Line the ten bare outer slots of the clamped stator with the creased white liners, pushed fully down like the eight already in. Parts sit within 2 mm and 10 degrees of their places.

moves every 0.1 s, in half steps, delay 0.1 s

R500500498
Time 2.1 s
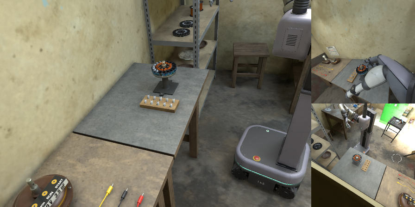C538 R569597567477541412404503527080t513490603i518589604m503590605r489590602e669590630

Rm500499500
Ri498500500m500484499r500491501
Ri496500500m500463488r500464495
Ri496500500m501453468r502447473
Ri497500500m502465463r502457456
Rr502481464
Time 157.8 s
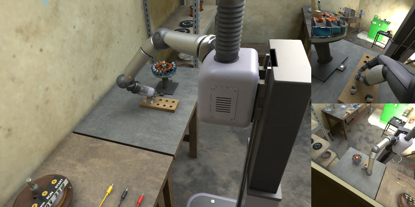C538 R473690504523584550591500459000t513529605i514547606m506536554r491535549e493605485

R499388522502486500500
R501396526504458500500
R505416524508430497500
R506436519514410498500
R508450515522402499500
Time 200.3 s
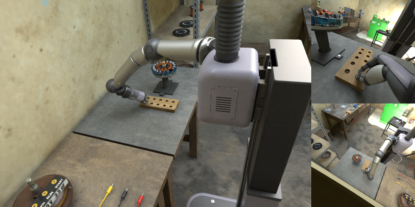C538 R461692498523584550591500459000t513530605i514548606m505536559r492534553e484610472

Rm500500497r500500498
Rr500500498
R500490498500498500500t501510497m500500498r500501498
R502474498500494500500m500501498e500468502
R504460498500478500500i502490497r500501498
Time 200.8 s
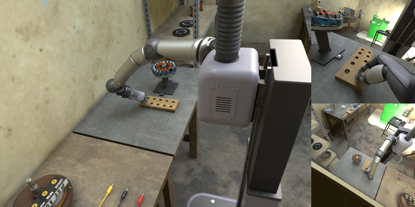C538 R461692498523584550591500459000t513530605i513547606m505537556r492534550e484610472

R510452497500454500500m500501498
R516450496502430500500
R522452496502412500500i501489496r500501499
R526456497502402500500t501511496e518386484
R528460499500398500500
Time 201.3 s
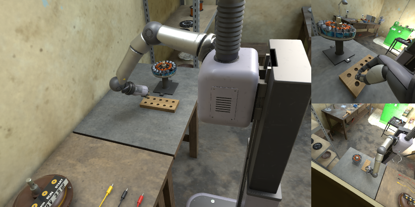C538 R462682498500583556600500499000t513530605i513547606m505538554r492535548e485593472

R530462501500396498500m500500499
R532464500502396498500
R532468502502398500500
R533472504502398500500
R531474507500398498500
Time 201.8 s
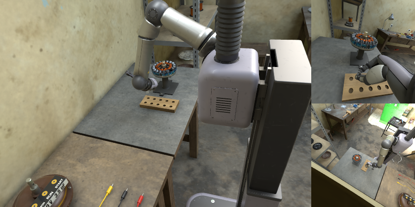C538 R467675499462582542574500567000t513530605i513547606m505538553r492536548e490573468

R531474507500398498500e554454528
R529476507500396500500
R527478507498396500500
R525478507498396502500
R523478507498396502500
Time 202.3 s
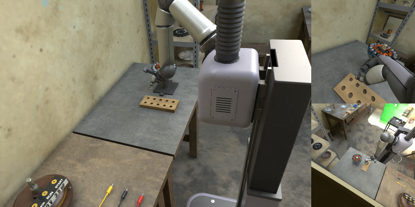C538 R472670500444583506511500599000t513530605i513547606m505538553r492536548e502563474

R523478507500396502500
R523480509500398502500e628494564
R521482510500402502500e625504554
R521484512502408500500e591510538
R522486514504412500500e528508515
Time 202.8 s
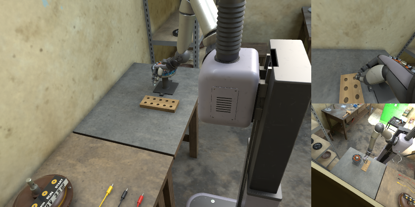C538 R476666501452581467443500582000t513530605i513547606m505538553r492536548e527560488

R520484516504410500500e476510503
R520484514500404498500e448520500
R521484512498398496500
R526484513498394496500
R528482515498394496500
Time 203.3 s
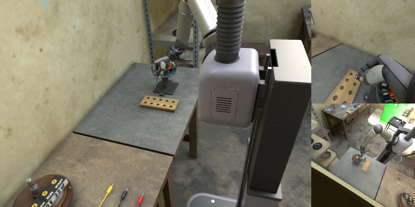C538 R481663505482582445404498529000t513530605i513547606m505538553r492536548e525563490

R528480517498396498500
R527480521498396498500e460558517
R529480525500398498500e464560516
R539476540500418498500
R551472557500444498500
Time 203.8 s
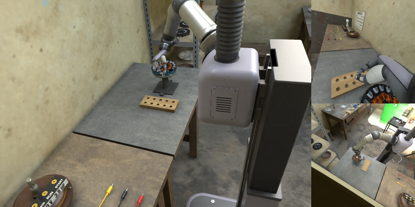C538 R488659510525581447410500457000t513530605i513547606m505538553r492536548e516574493

R552478569
R546488569500488500500
R532504555
R518514536
R508514517
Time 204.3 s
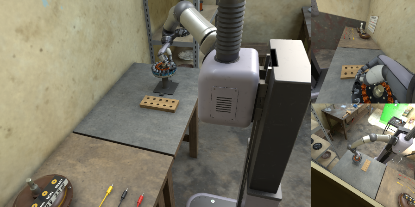C538 R497656523534581452419500441000t513530605i513547606m505538553r492536548e516584498

hold
hold
hold
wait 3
R500502496
R498504496498500502500
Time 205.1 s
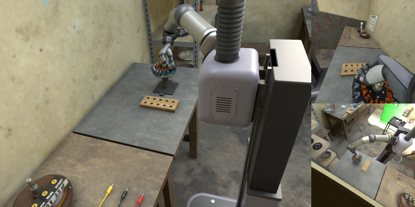C538 R498658524534581452419500441000t513530605i513547606m505538553r492536548e517588499

R498506496
R498506496
R498506496
R500506498
R500504498
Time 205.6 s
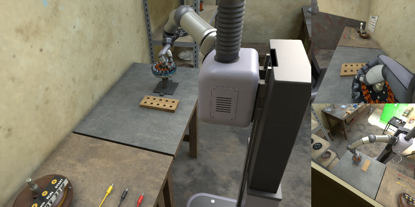C538 R497660524534581452419499441000t513530605i513547606m505538553r492536548e517589499

hold
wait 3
R502502498
R500504498t500510497i502489496r500500499
hold
Rt500508498i502492498
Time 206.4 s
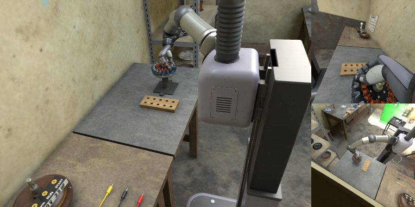C538 R497660524534581452419499441000t513530605i513547606m505538553r492536547e517590500

R502502500t500503499i501497499r500500501
R502500500t500499500i500501500r500500501
R502498498t500498500i499502500
R502496498t500497500i499503500
R504494496498500500500t500496500i499504500
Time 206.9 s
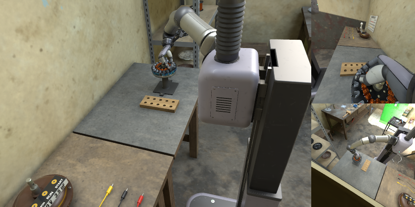C538 R497661524534581452419499441002t513528605i514549606m505538553r492536548e517590500

R507494493494502503500t500495500i499506499m500499504r500499503
R513496488489506505500t500498500m500499503r500498505
R516496484485510508500i500503499m500499506r500498505
R522496479481514510500i500501500m500500504r500499505e536500516
R524494477477516513500m500500504
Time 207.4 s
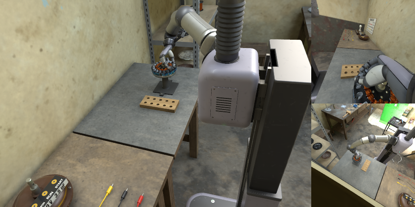C538 R499660523530579447418494444009t513524605i513554605m505537556r492534552e519590500

R523494475476516515500m500501503
R523492475476516515500i500499500m500500502
R519492476478516515500m500500502
R518494478481514512500
R512502485487508508500
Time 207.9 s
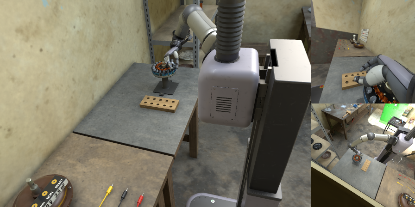C538 R503659518516571432413477456008t513524605i513554606m505537561r492534555e526590503

R507508491
R504516496
R502518498
R502518498
R502520498
